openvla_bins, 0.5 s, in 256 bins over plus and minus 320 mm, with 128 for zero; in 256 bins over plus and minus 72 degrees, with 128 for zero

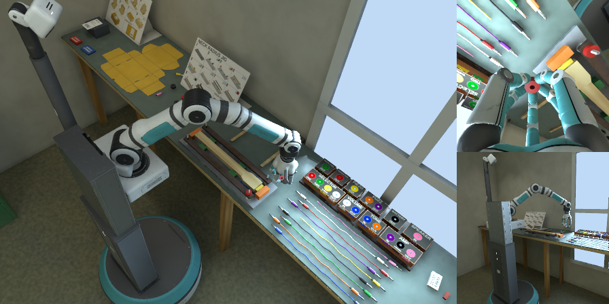R 237 115 1588, -4 62 78, -50 -69 52, 21, tips 0 -20 145, 18 -6 145, 10 14 145, -11 14 145, -18 -6 145. Base. Camera 1446, 3 -62 -78

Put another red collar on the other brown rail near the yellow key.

128 128 128 128 128 128 9 128 128 128 128 128 128 128 128 128 128 128 128 128 128 128 128 154 128
